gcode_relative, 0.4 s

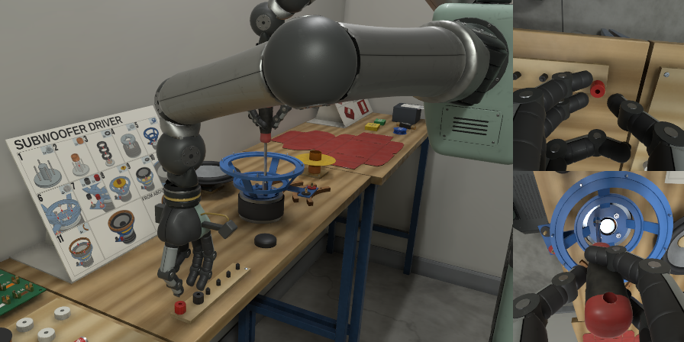R 501 27 1110, 1 -12 -99, 100 -3 2, 27, tips 0 -19 144, 23 -3 141, 0 26 146, -23 3 143. L 432 465 922, -1 0 -100, 1 100 0, 18, tips 0 18 145, 23 -15 147, 0 -17 146, -23 20 108. Base. Camera -15 1076 1380, 43 -84 -32, -88 -47 3

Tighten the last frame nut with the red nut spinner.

T1 G91 G1 X-2.9 Y-4.5 Z-3.7 A0.5 B-0.3 C0.1 S12.2
T2 G91 G1 X0.0 Y0.0 Z0.0 A0.0 B0.0 C0.0 S17.6
